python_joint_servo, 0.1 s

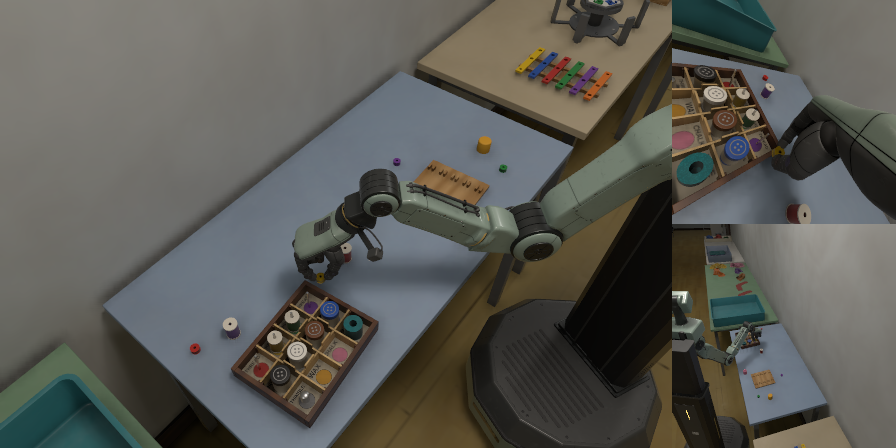R joints 23 31 90 -2 -84 2, 707 -250 92, -1 -1 -100, 90 -43 0, 5, tips 20 38 149, 22 71 151, 8 54 76, -13 52 67. Torso joints 615. Base. Camera 916 355 1025, -25 -59 -77, -90 43 -4
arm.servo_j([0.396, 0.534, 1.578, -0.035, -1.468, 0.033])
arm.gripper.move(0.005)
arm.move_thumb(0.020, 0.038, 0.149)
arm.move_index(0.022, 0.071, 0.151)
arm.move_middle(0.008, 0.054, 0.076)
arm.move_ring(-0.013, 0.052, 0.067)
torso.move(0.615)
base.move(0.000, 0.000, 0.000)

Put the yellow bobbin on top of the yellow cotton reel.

arm.servo_j([0.326, 0.616, 1.443, -0.075, -1.410, 0.098])
arm.gripper.move(0.000)
arm.move_thumb(0.021, 0.050, 0.146)
arm.move_index(0.024, 0.058, 0.147)
base.move(0.000, 0.000, 0.001)
